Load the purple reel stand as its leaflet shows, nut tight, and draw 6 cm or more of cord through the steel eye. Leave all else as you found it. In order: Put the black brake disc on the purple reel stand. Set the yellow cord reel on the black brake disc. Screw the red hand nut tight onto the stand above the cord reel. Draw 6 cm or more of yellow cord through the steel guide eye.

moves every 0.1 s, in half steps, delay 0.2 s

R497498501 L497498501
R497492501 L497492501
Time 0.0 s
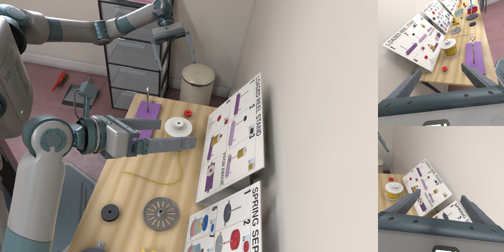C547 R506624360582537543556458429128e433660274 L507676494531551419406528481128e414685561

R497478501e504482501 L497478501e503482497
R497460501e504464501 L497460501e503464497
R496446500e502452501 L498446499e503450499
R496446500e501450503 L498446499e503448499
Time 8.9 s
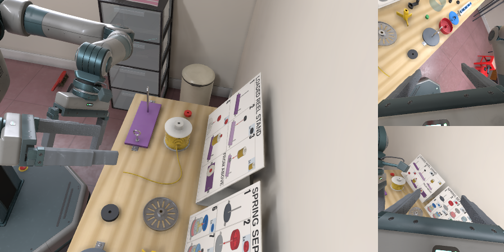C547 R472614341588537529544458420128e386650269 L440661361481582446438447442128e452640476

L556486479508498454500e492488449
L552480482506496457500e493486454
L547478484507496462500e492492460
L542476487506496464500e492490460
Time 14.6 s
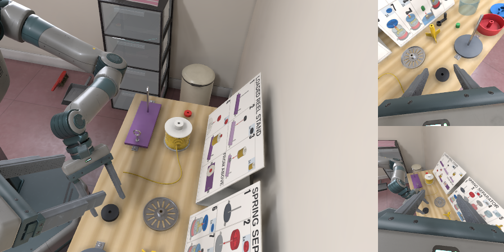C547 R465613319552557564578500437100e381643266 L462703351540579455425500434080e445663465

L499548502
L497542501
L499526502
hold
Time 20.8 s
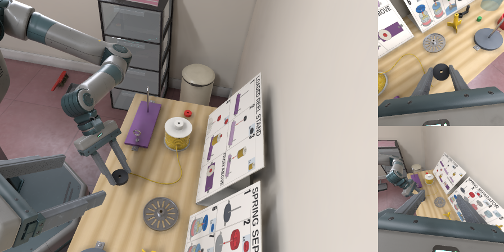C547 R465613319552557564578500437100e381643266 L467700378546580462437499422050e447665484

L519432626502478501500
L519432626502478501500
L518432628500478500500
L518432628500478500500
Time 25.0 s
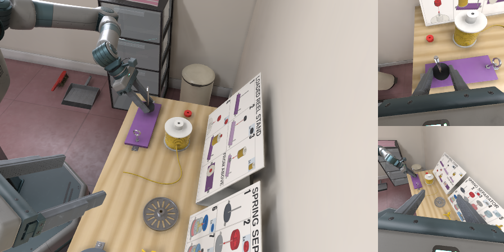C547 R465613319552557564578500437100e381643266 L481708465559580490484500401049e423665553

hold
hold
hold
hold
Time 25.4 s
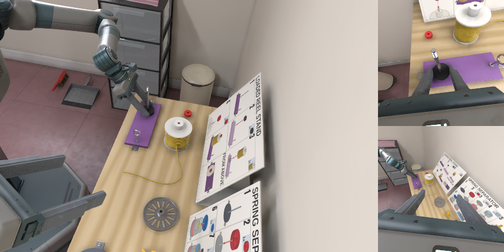C547 R465613319552557564578500437100e381643266 L481712464559580490484500401049e421667553

hold
L499496502
hold
hold
L499498502
hold
hold
L499498502500500500527
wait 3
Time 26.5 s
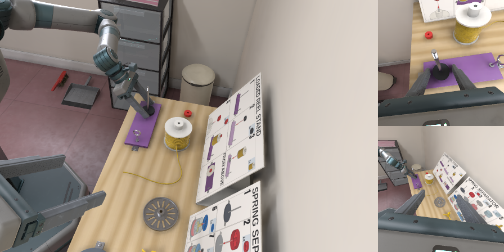C547 R465613319552557564578500437100e381643266 L481712465559580490484500401077e421667553

L497486501
L497460501501502498500
L498426499501506498495
L498396499500508500500e523440503
L509380488500510500497e533424498
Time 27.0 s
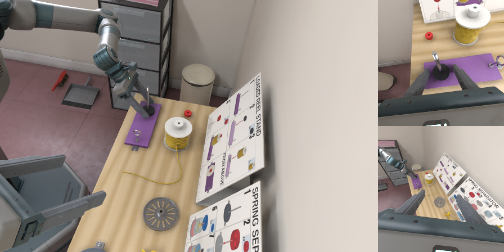C547 R465613319552557564578500437100e381643266 L481710465559580490484500401076e422666553

L525376469498512499500
L548398444500512500500
L571430421500512500500
L586460403500510500496
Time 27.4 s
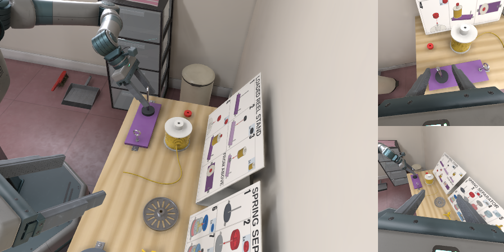C547 R465613319552557564578500437100e381643266 L482693463559580487479500402068e427656553

L594480395499510497500
L594490395499510497500
L593496397499510497500
L584498409499508497500
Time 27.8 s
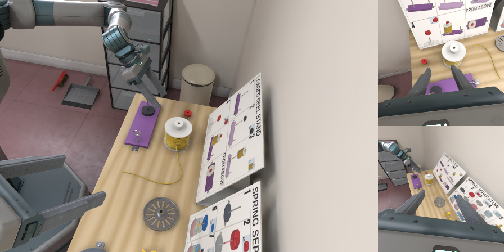C547 R465613319552557564577500437100e381643266 L495684449558580484473500404064e437651540

L566498425499506497500
L546498449499504497497
L524498473499504497497
hold
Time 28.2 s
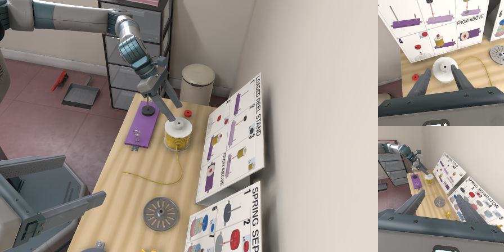C547 R465613319552557564578500437100e381643266 L509684433557580481469500405064e444650524

L503498499
hold
hold
hold
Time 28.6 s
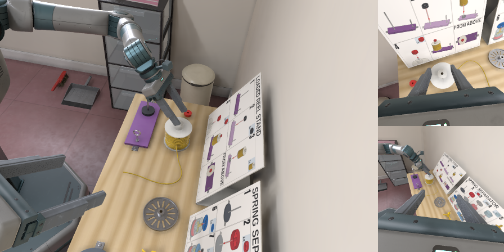C547 R465613320552557564578500437100e381643266 L512683430557580480467500406061e445650521

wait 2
L497514501e500500500
L497528501e498510499
L497538501
L497540501
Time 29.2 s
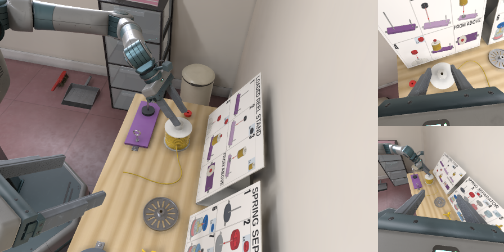C547 R465613319552557564578500437100e381643266 L512685429557579480467500406061e445650521

L497538501
L497534503
L497524503
hold
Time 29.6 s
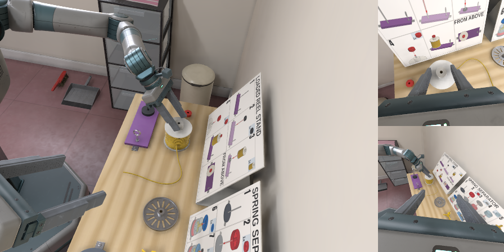C547 R465613319552557564578500437100e381643266 L512691429557579480467500406061e445653521

hold
L497498501500500500460
L497498501500500500460
L497498501500500500460
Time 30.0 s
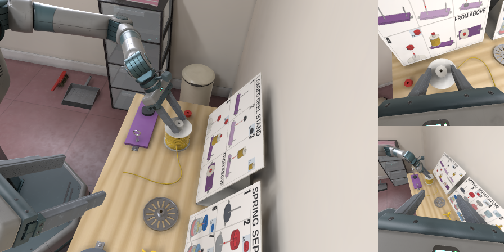C547 R465613319552557564578500437100e381643266 L512694430557579480467500406059e444655522

L499498502500500500490
L499494502500498500490
L499474504500496500490
L494448509500492500500
L480418524501486498500
L460398542499482497500
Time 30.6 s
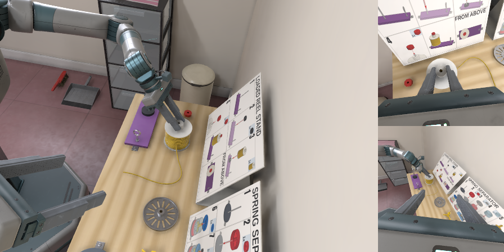C547 R465613319552557564578500437100e381643266 L512693430557580481468500405032e444654521

L447390558499480497500
L441386567498478499500
L437386572500478500500
L437386572500478500500e494426536
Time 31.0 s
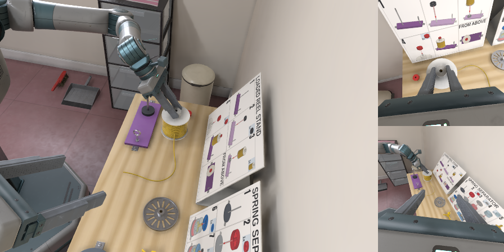C547 R465613319552557564578500437100e381643266 L508679435559579485476500403032e445647524

L437386572500478500500e491394544
L436386574500476500500e481362548
L433392577500476500500e470350555
L430408578500476500500e460360557
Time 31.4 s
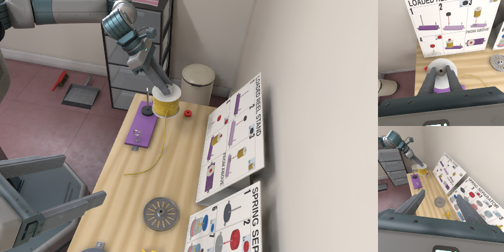C547 R465613319552557564578500437100e381643266 L498662445560579492488500401032e444636530

L431456576500476500500e459398555
L438506570500476500500e466450547
L449538557500480500500
L463544543500486500500
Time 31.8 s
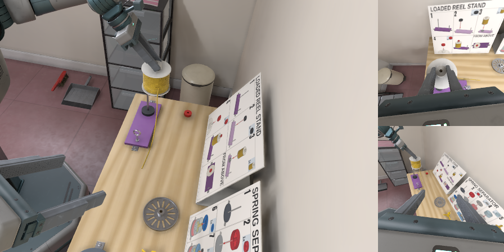C547 R464613319552557564578500437100e381643266 L488648457561579500501500400032e439614539

L476530527
L485516516
L491504507
hold
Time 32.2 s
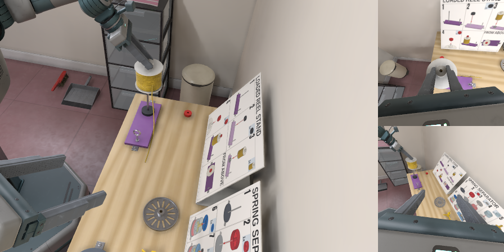C547 R465613319552557564578500437100e381643266 L482654464561579506510500400032e435614544

hold
hold
hold
hold
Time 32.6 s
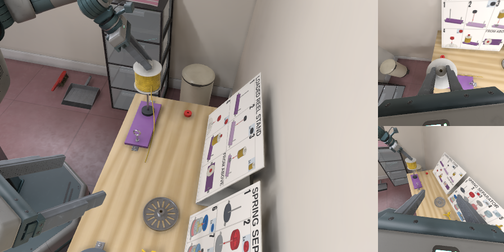C547 R465613319552557564578500437100e381643266 L481655465561579506510500401032e435614545

L497500501
L497504501
L497508501
L497510503
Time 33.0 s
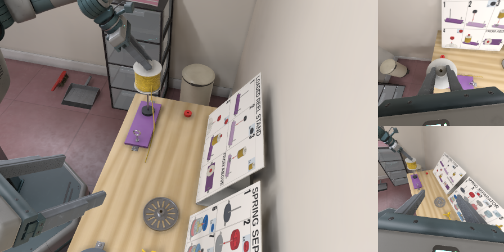C547 R465613319552557564578500437100e381643266 L481655465561579506510500401032e435615545

L497512503
L497512503
L497508501
hold
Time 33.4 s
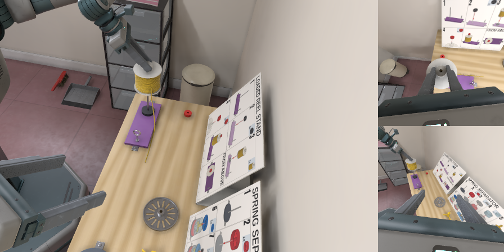C547 R465613319552557564578500437100e381643266 L481657465560579506510500401032e435616545

hold
hold
L497522503
L497550503
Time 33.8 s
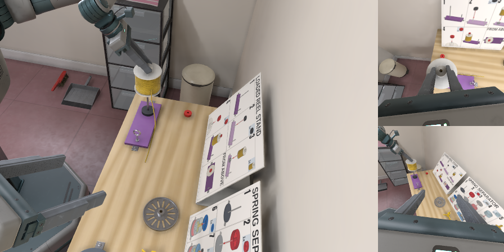C547 R465613319552557564578500437100e381643266 L481659465561579506510500401032e435617545

L497584503
L497606503e503568503
L497610501e502568501
L496604500e500564500
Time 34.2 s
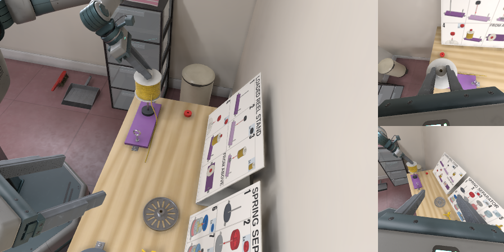C547 R465613319552557564578500437100e381643266 L481668465561579506510500401032e436621545

L496584500e499552502
L496560500
L495536502
hold
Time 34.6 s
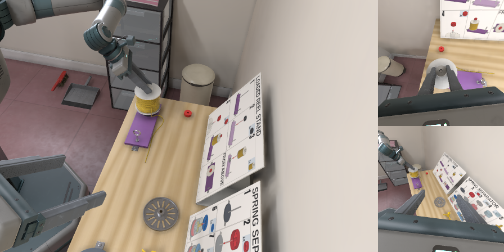C547 R465613319552557564578500437100e381643266 L481684465561579506510500401032e436632546

hold
hold
hold
hold
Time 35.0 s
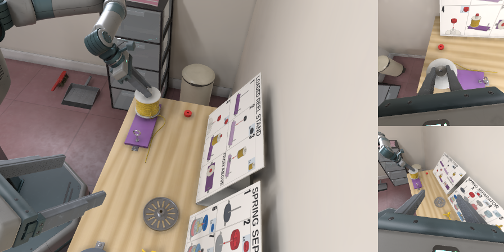C547 R465613319552557564578500437100e381643266 L481687465561579506510500401032e436635546

L497498501500498500524
hold
hold
hold
L500490504499494504500
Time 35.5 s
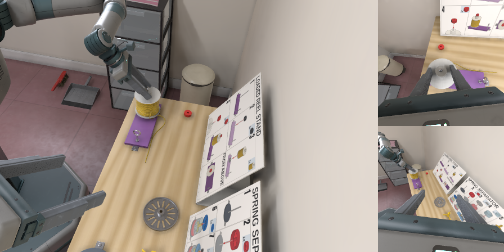C547 R465613319552557564578500437100e381643266 L481687465561579506511500401056e436635545

L500472506498484510500
L512464507496472516500
L530472506493464519497
L549486507489460522500
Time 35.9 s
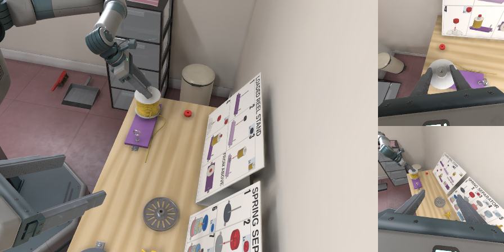C547 R465613320552557564578500437100e381643266 L481685466558581509516500401056e436634545

L562498507489458522500
L567502510487458521500
L570504509487458521500
L571504507487458521500
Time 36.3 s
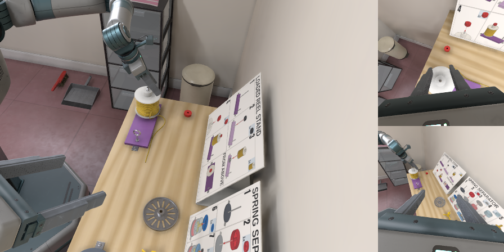C547 R465613319552557564577500437100e381643266 L489683466545588516537498407053e440632539

L571504507487458521497
L571506505488458519500
L569510504486456518500
L563518504484456517500
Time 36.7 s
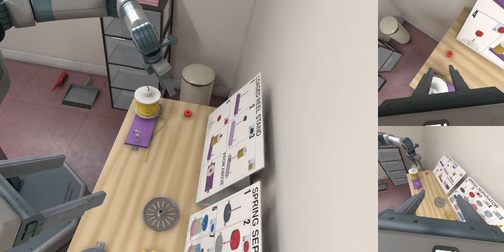C547 R465613319552557564578500437100e381643266 L501684467529594519558498419050e443632532

L557526503484456517500
L551538503483458515500
L544548503482458512500
L539558500480458512500
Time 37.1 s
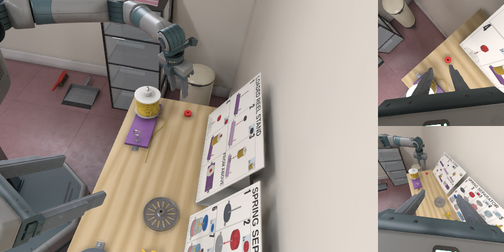C547 R465613319552557564577500437100e381643266 L511687468514598516576500435050e447634523

L533564498480458512500
L529566499481460510500
L525562497482462508500
L518546499487472506500
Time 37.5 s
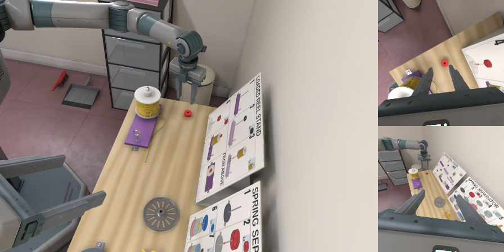C547 R465613319552557564578500437100e381643266 L518697467504600508589500455050e449638516

L511528500490482503500
L504512501496492500500
L499502502
hold
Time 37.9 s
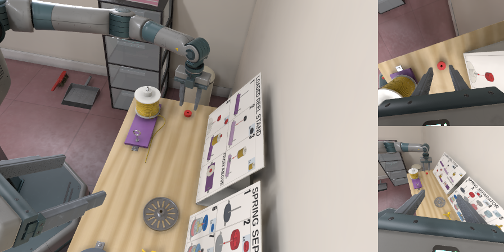C547 R465613319552557564578500437100e381643266 L521704467499600501595501469050e449643512

hold
L498516499500498500500
L498532499500496500500
L498544499
L497546501501496498500
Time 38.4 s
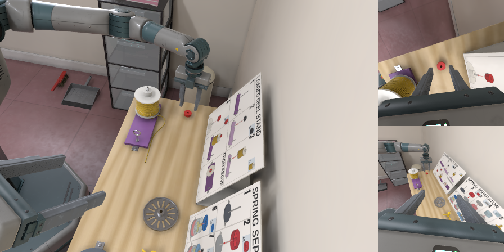C547 R465613319552557564578500437100e381643266 L521705467500600500595500470050e449644512

L497544501
L497538501
L497526501
hold
